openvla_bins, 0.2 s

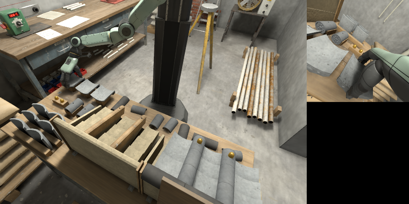R -556 -145 1132, -7 74 67, -46 57 -68, 105, tips 20 -6 149, 31 119 150, 8 118 150, -13 48 75. Base. Camera 788, 3 -69 -72

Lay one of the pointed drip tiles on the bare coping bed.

132 118 112 126 128 130 200 128 128 128 128 128 128 128 128 128 128 128 127 128 128 128
